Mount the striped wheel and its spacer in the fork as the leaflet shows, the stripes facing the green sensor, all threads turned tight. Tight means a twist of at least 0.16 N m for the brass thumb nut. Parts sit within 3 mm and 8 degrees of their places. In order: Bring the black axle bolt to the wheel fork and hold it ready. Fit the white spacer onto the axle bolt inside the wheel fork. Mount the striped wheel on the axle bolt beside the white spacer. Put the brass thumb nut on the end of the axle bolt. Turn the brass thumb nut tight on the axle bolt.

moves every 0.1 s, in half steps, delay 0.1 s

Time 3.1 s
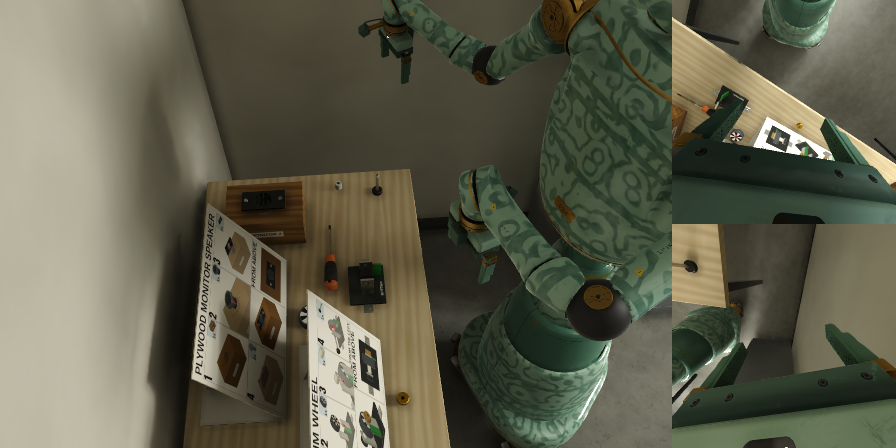C554 R526802595501600499460501592110e580762550 L554780428500600501539501408110e588719364

hold
R500498500
R496496501503498500500
R490492500506494501500
R482486499508492501500
R474480500512488503500e497496505
R466476499517484502500e498494507
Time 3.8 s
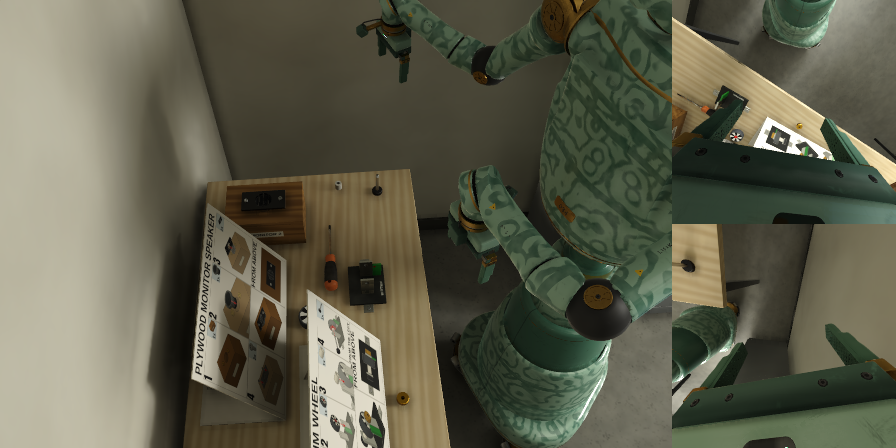C554 R524800595500600503457497590110e579761550 L554780428500600501539501408110e588719364

R458472498521480504500e494494505
R448466492522478506500e490494503
R442460487525474506500e490494503
R436456479529470508500e490494503 L502498499
R428452470530466509500e490492503
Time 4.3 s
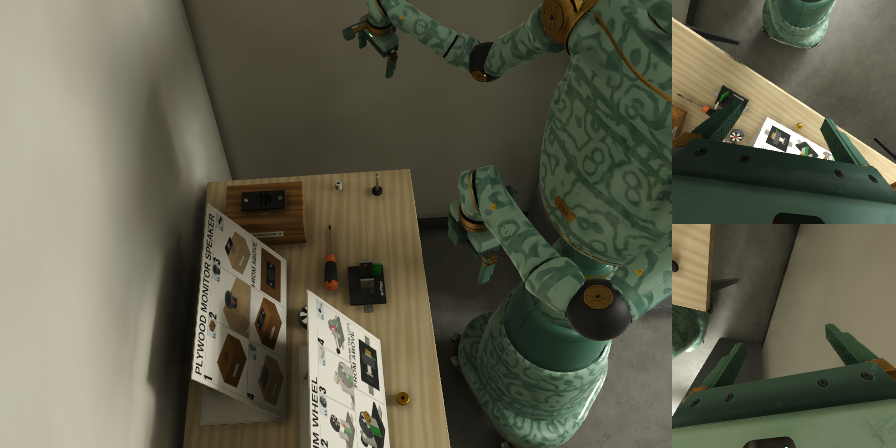C554 R511792593494597522441479578110e577760551 L554780428500600501539501408110e588719364

R421448458531464511500e488492504
R416446444532460515500e487492506
R413446428532456515500e488492504
R414446410532450515500e488490504
R419452391531446517500e489490506
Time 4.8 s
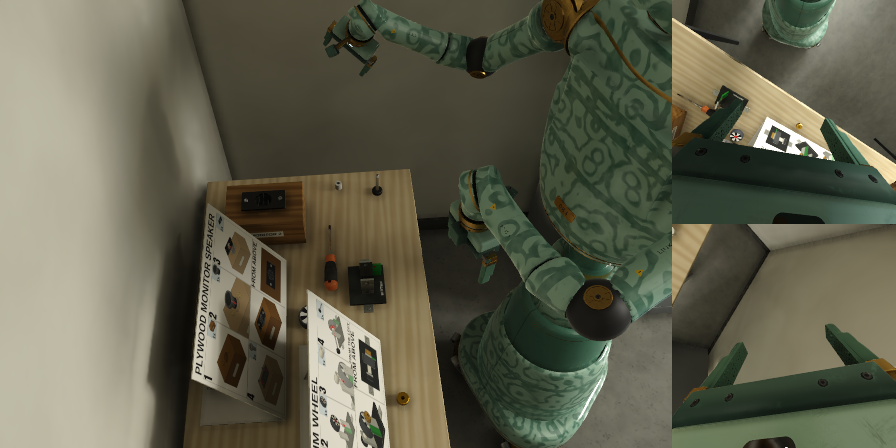C554 R490778580471585543423452543110e573757552 L554780428500600500539500408110e588719364

R427458372529442521500e492492506
R438466350526438520500e492490506
R451472337526434517500e491488507
R456470334536426520500e486484508
R450458343554416524500e479478512
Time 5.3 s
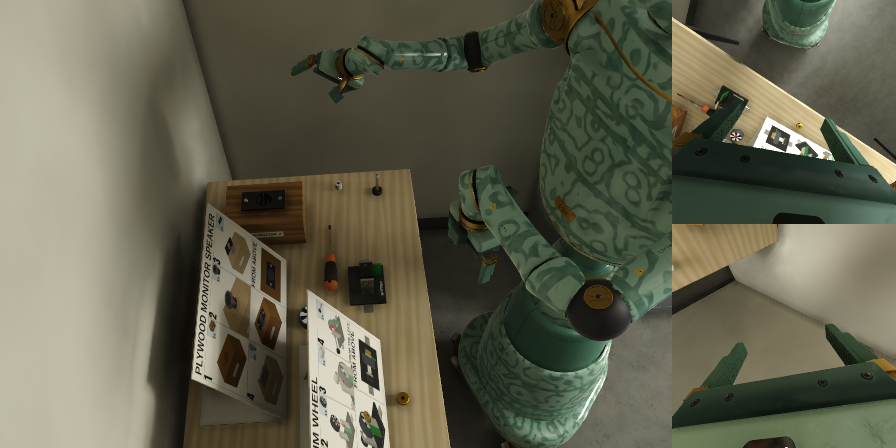C554 R473768544435565539426435484110e570754554 L554780428500600500539501408110e588719364

R441438363575410530500e474470515
R442430375591410535500e471464518
R456434377599412539500e472460519
R477450373603414541500e475458520
R500470370606414541500e479456522
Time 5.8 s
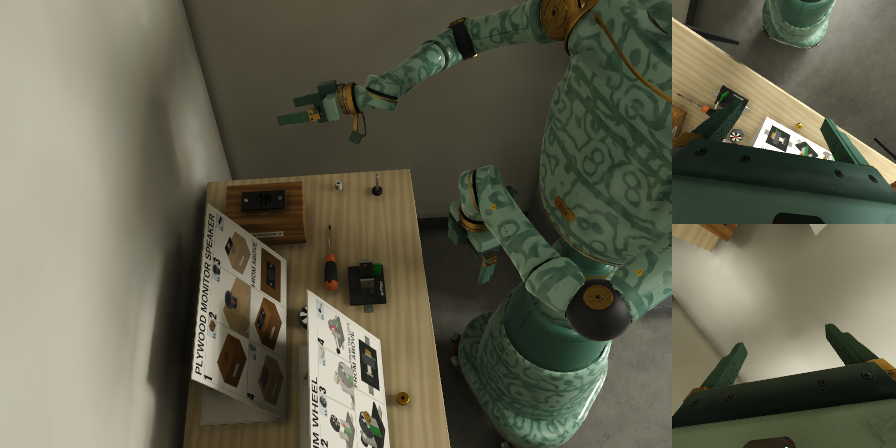C554 R460753506403525504488467407110e562746557 L554780428500600500539501408110e588719364

R522494376606416544500e480454523
R540518389604418545500
R557542407603418544500
R572560426600416543500
R585566440594414545500
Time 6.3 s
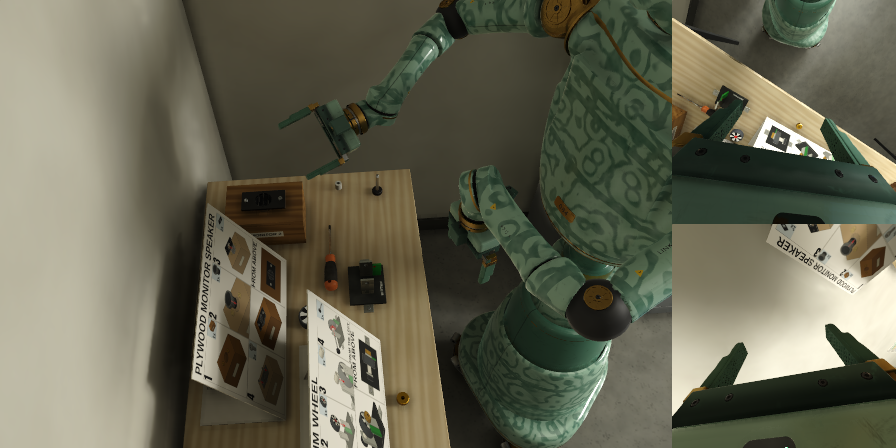C554 R467754475417510445548563439110e557734562 L554780428500600501539501408110e588719364

R597558449584414549500
R606540450575410550500
R607522454565406553500e483468501
R604514467559406555500e482472496
R602512484553408558500e481470495
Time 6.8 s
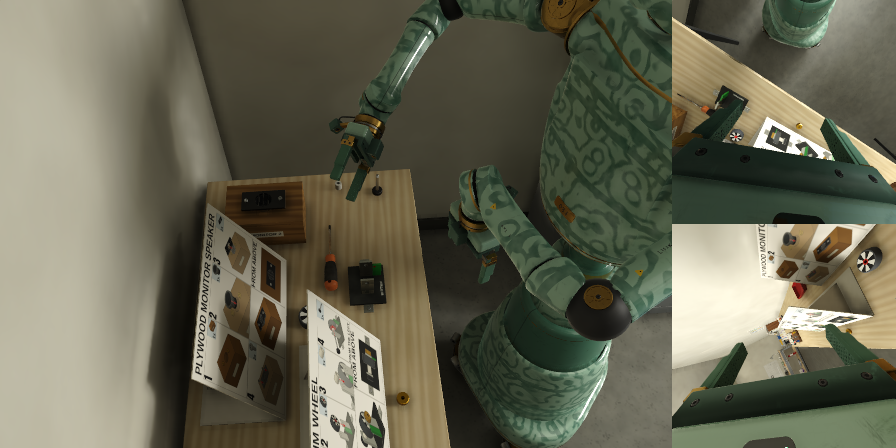C554 R494767461467537413515593533110e553724565 L554780428500600500539501408110e588719364

R592518504550410554500
R578522525549412553500
R562524543547416550500e486476496
R546524555546420545500e486472496
R532520564545424541500e486472496
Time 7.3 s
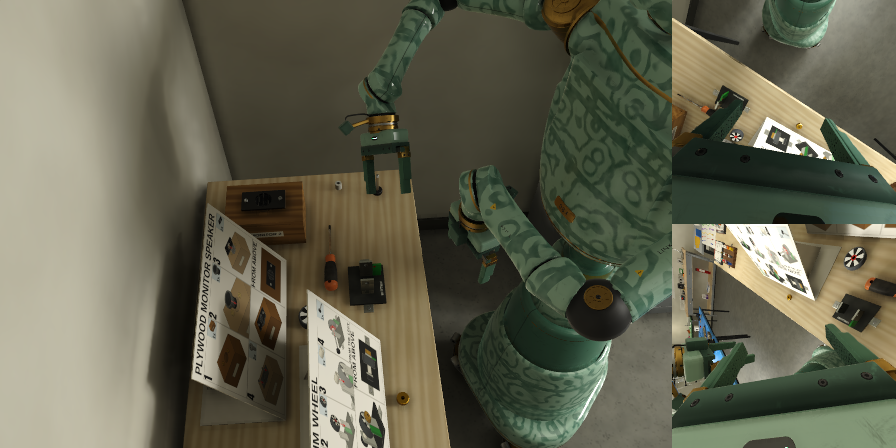C554 R516773465508569428436559549110e550717564 L554780428500600501539501408110e588719364

R519516569542428538500
R507510573540432535500
R498504572539438530500
R490498569538446526500
R485494565536452523500e492480496
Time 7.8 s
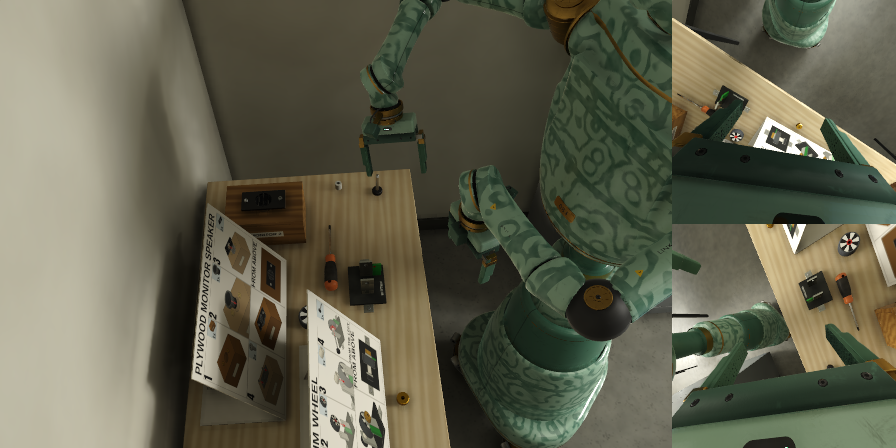C554 R520777484513593467402517508110e548712564 L554780428500600501539501408110e588719364

R483490559532456521500e494478499
R481488553528460516500
R480486546526466513500
R482486539523472513500
R485488530519478511500
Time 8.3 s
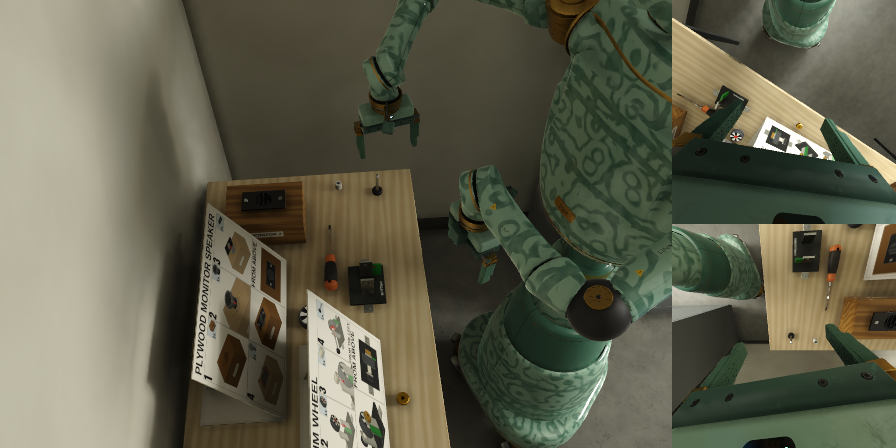C554 R515775499503600497404502472110e547708564 L554780428500600501539501408110e588719364

R489490521513486507500
R494492515511490504500
R496494508
hold
hold
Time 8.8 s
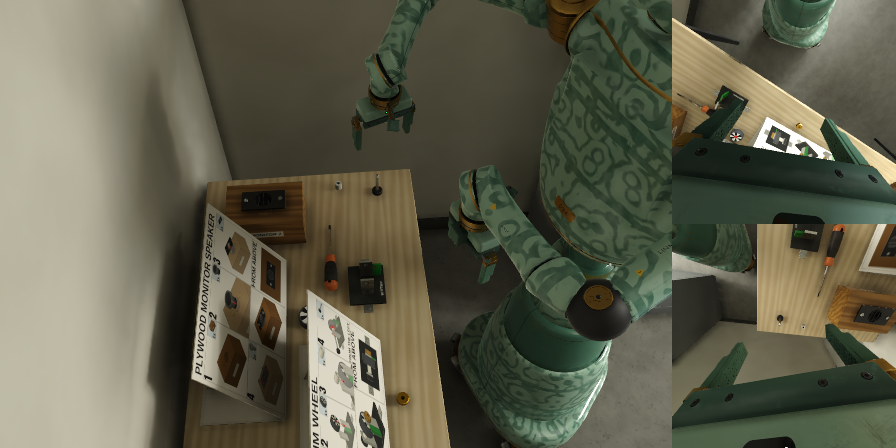C554 R513773504497600508408500460110e547707564 L554780428500600501539501408110e588719364

hold
R501500502 B502501496
B506502488
B511504478
B516506468
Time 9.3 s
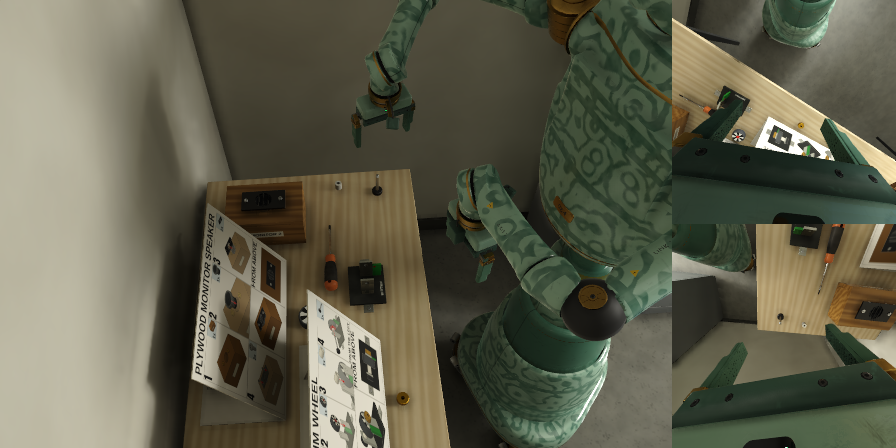C554 R513773506497600508407500463110e548707565 L553780429500600501537501407110e585719364

B521507460
B524507454
B526508449
B527509447
B527509448
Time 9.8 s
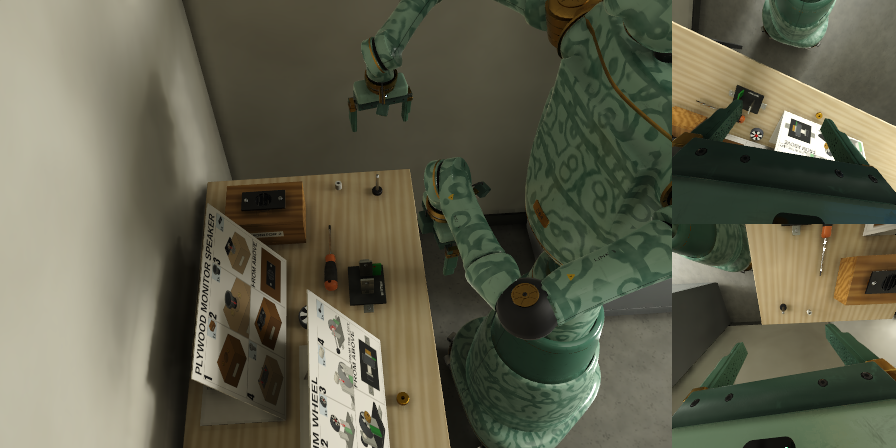C554 R512773518498600509402500478110e556707569 L538780435500600501521501402110e562719365

B525508452
B522507458
B518506465
B513504474
B508502485
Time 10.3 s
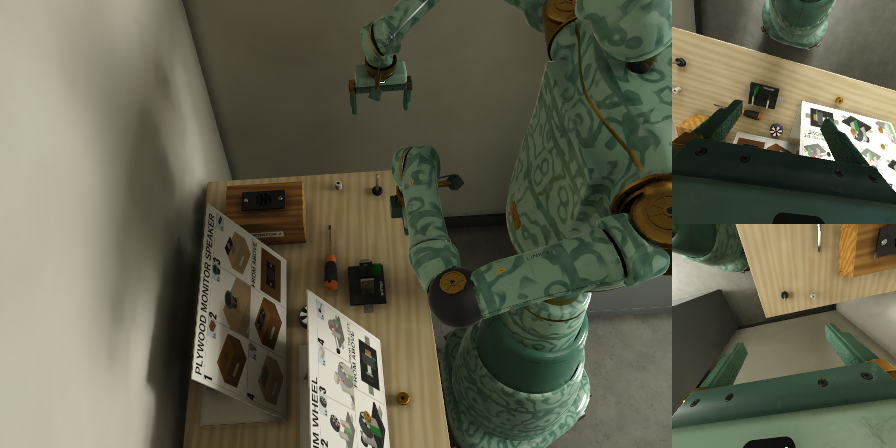C554 R513773528500600509400500494110e565707573 L526780443500600501505501400110e537719371

hold
hold
hold
R502502499 L502502499
R500512500e500518500 L500512500e494490502
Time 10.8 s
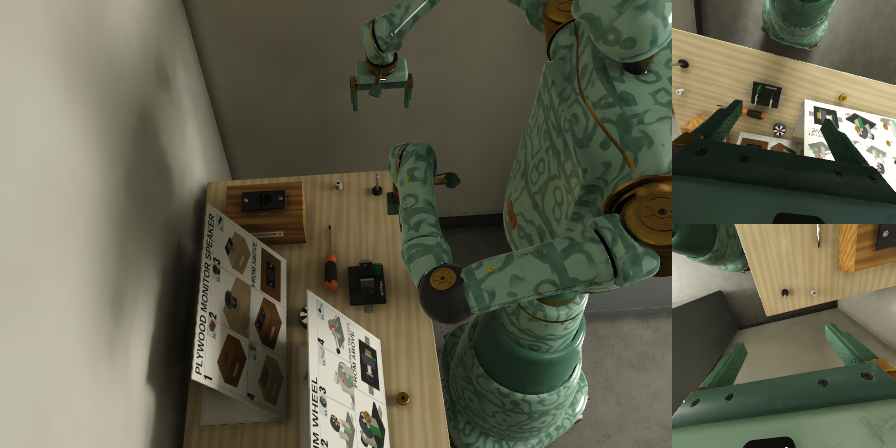C554 R513773530500600509400500496110e567707573 L525780444500600501504501400110e533719372

R500526500e501538502 L500526500e488488504
R500542500e500550500 L500540500e487500506
R500552500e500556500 L500550500e489514506
R500550500e500552500 L500548500e491520505
R502542499e500548500 L500542500e491522505
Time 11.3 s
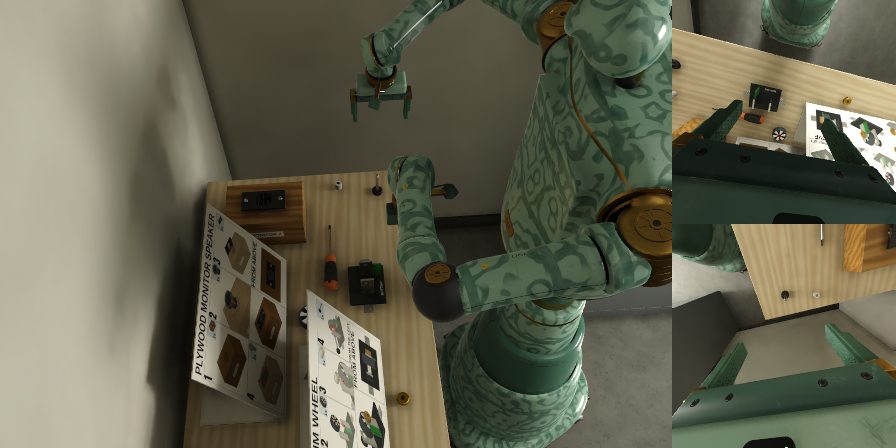C554 R513783530500600509400500496110e567717573 L525790444500600500504500400110e531719373

R500538500e501546502 L500538500e492520503
R501536502e498542501 L500536500e492520503
R502536499e498542501 L500538500e491520505
R502540499e498546501 L500540500e491520505
R502536499e500546503 L500534500e491514505
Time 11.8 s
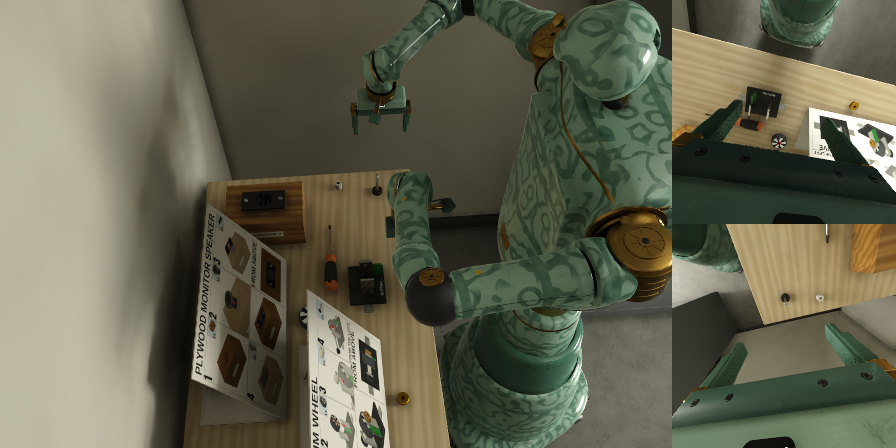C554 R513794530500600509400500496110e567729574 L525801444500600500504500400110e529725375

R500520500e500536503 L500520500e491502505
Re501518502 L502506499e495492504
Le500494503
hold
hold
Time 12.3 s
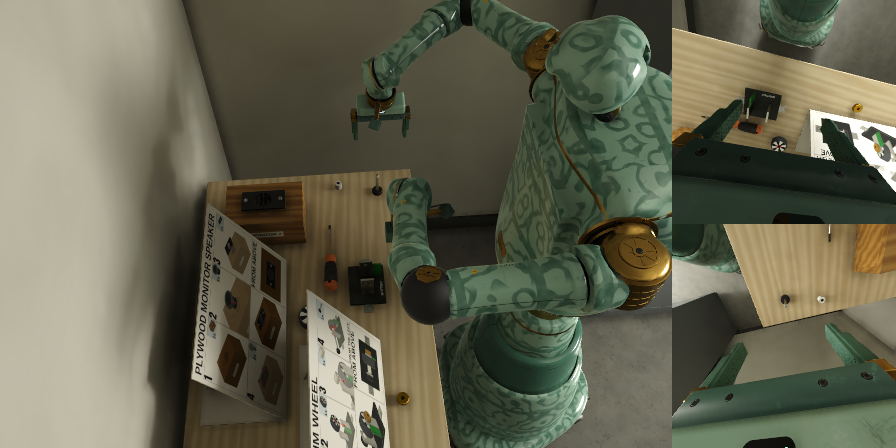C554 R513798530500600509400500496110e567736574 L525804444500600500504500400110e527726376

hold
R500512500500500500460 L500500500500500500460
R501526502500500500460 L502500499500500500460
R501550502500500500460 L502500499500500500460
R498570501500500500468 L500500500500500500475
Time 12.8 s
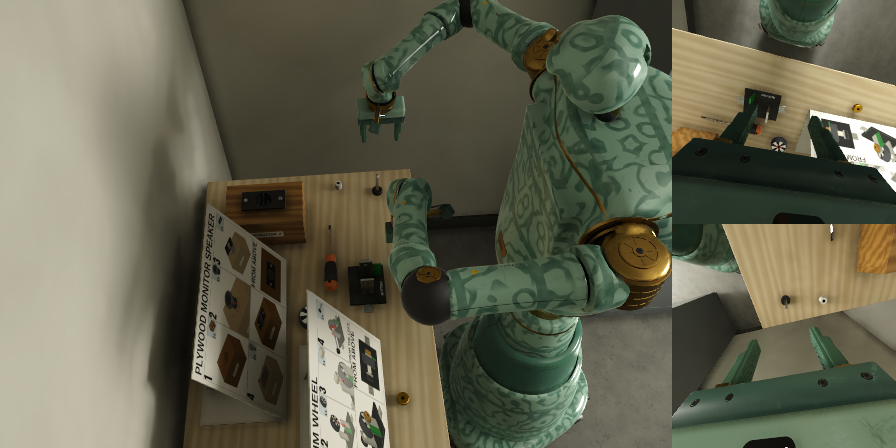C554 R513802530500600509400500496068e567737574 L525805444500600500504500400067e527726376

R497590502
R497600505501498502500
R498600504
R500590503
R500578503
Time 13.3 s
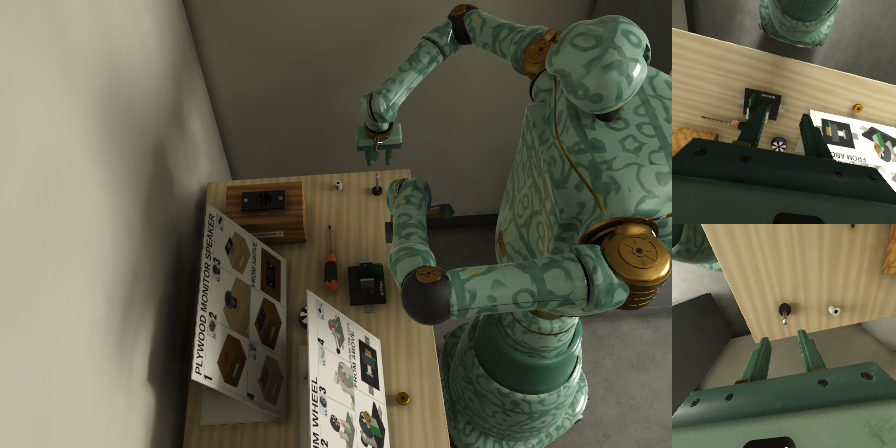C554 R512827531500600509400501495038e565747570 L525805444500600500504500400046e527726376

R500566503
R500552500
R500538500
R500526500
R502516499
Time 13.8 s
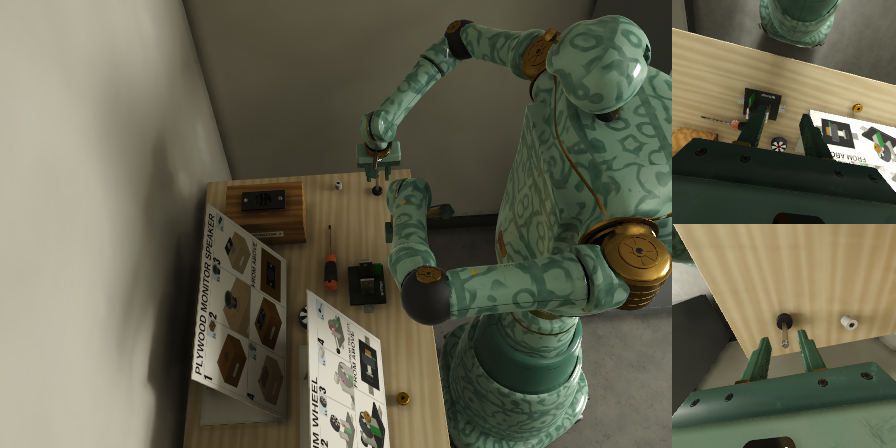C554 R512842531500600509400500495038e564755566 L525805444500600500504500400046e527726376

hold
R500502500
R500500500
hold
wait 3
R501498502
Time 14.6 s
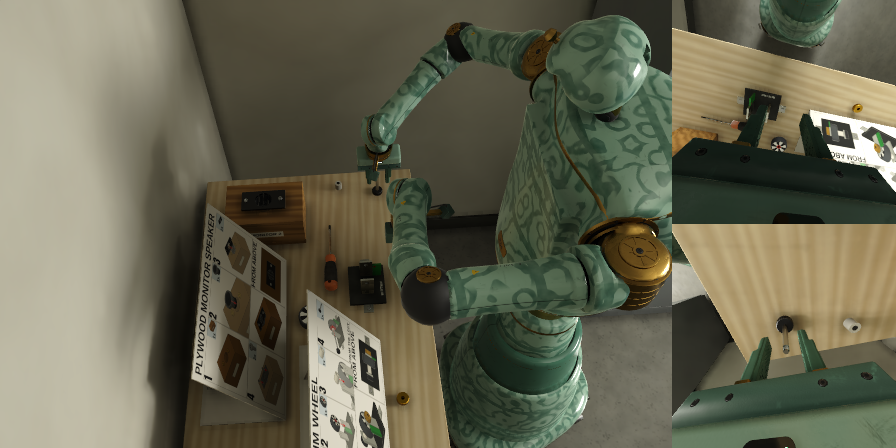C554 R512843531500600509400500495038e564756566 L525805444500600500504500400046e527726376

hold
hold
hold
R499502498
R498506497
R498508497
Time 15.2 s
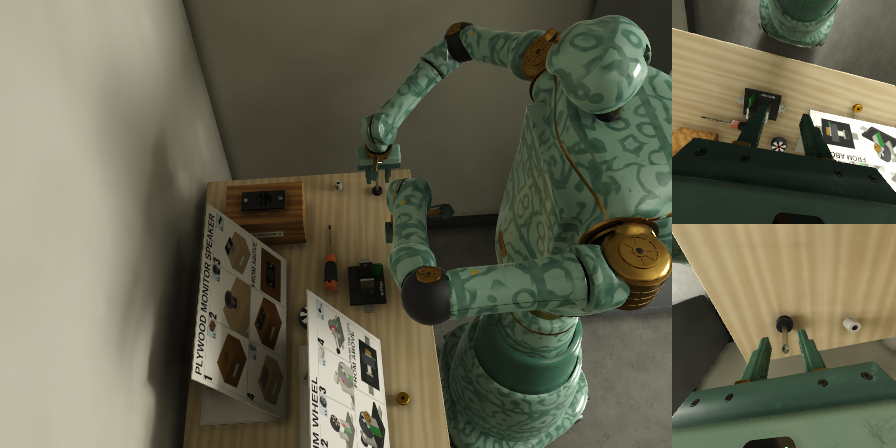C554 R512843531500600509400500495038e564756566 L525805444500600500504500400046e527726376

R498506497
R499504498
hold
hold
hold
R502498499500500500462
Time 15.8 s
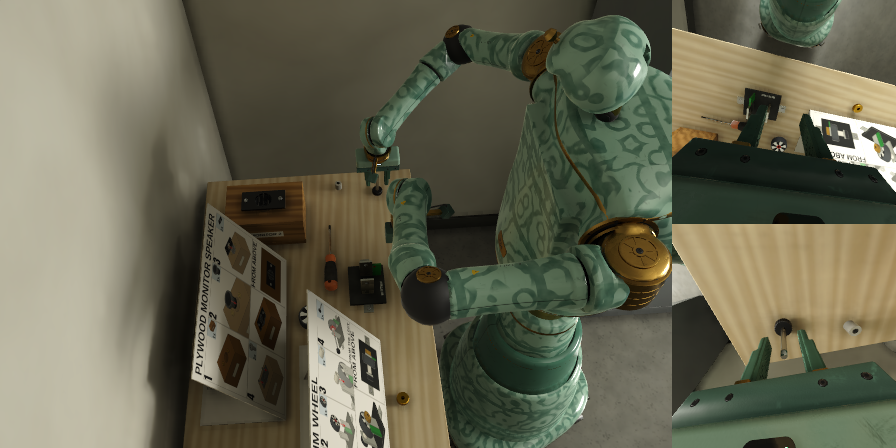C554 R511845531500600509400500495038e564757565 L525805444500600500504500400046e527726376

hold
hold
hold
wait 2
R500496500 L502500503503498500500
R500488500 L506500508507494499500
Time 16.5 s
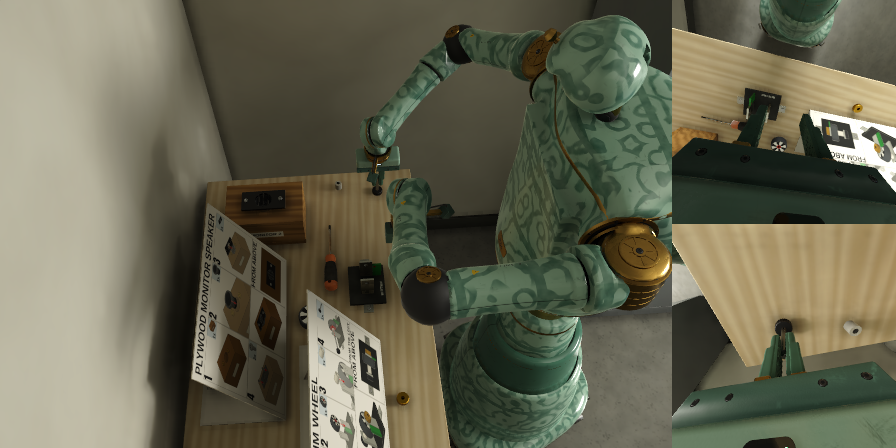C554 R511845531500600509400500495007e564757565 L525805444500600500504500400046e527726376

R500474500496500501500 L515500519516488498500
R497458500490500500500 L520500532526480495500
R491444495482500499500 L527502545535474490500
R487436487470500498500 L532504551541470491500
R484436470459500499500 L533504555545468490500
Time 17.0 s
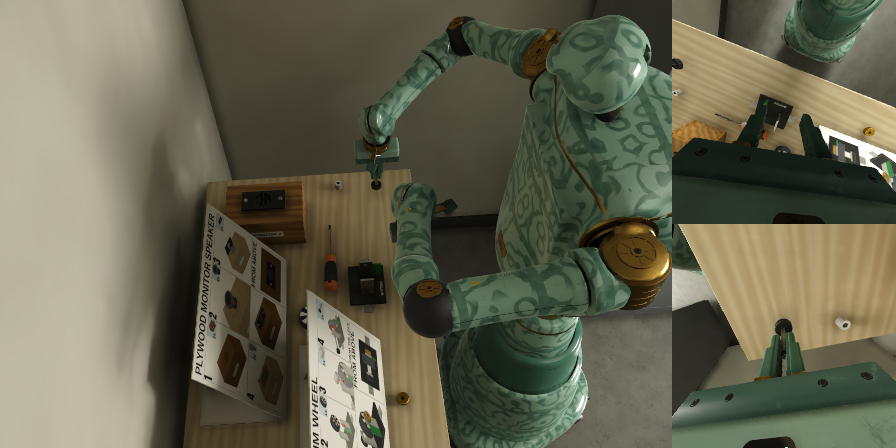C554 R510836530500600502400500495007e565753568 L529805451503598519519518403046e528731371

R485442448449500500500 L534502557547466489500
R489454427445500498500 L530502555545464490500
R490462409443500499500 L524504550545464490500
R491466398443500499500 L511510540547466489500
R493468394443502499500 L491514527548466490500
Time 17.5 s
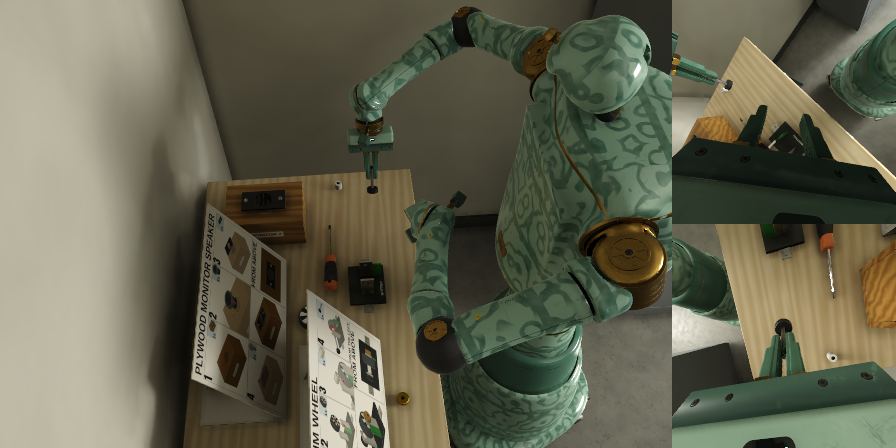C554 R507822515502591458400500495007e567750570 L536806466498582557549550429046e534749363

R493470401446502499500 L472518517547464491500
R495474412450500498500 L459522509545464490500
R497478431462500500500 L452526504545464490500
R498486456473502501500 L448526502547464491500
R500492474484502500500 L449526500547464491500
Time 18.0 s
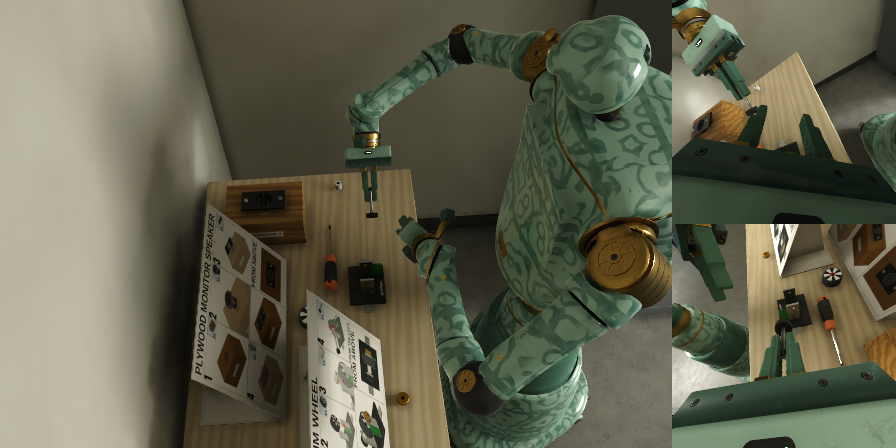C554 R506815491504563423400500495007e566759565 L528811470482553583571566474046e552773355

R500496490494500499500 L449526500547464491500
L452524500544466491500
L457522501538470490500
R503500500 L467518500531476494500
L477512500520482497500
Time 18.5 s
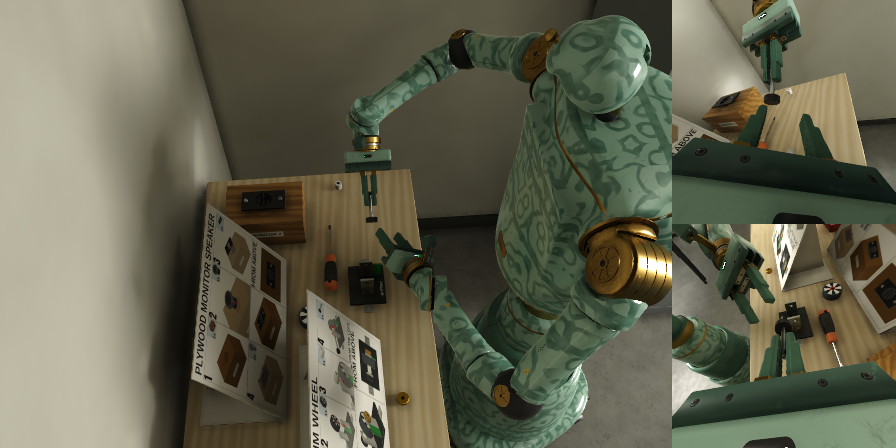C554 R506814487504558418400500496007e566760564 L514817470458520589577560523046e571789360

L487506500512488499500
L494502499
hold
hold
hold
L496498508
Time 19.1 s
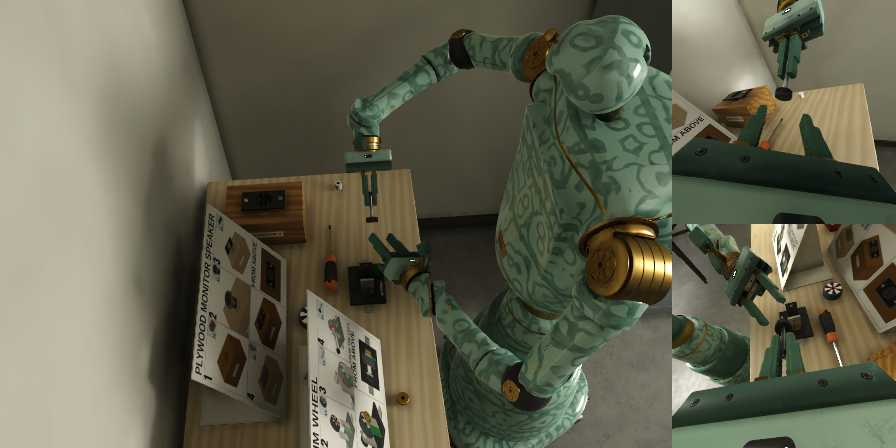C554 R506814487504558418400500495007e566760564 L510818470451511586575556536046e576793364

L492496516
L487494528
L483496534
L482496535
L485500530
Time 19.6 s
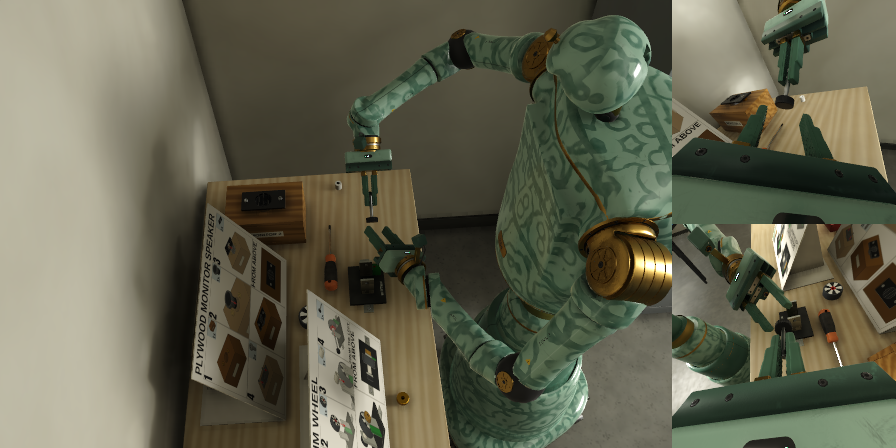C554 R506814487504558419400500495007e566760564 L508818475451511586575556536046e573793369

L490500520
L496500511
L498500504
hold
hold
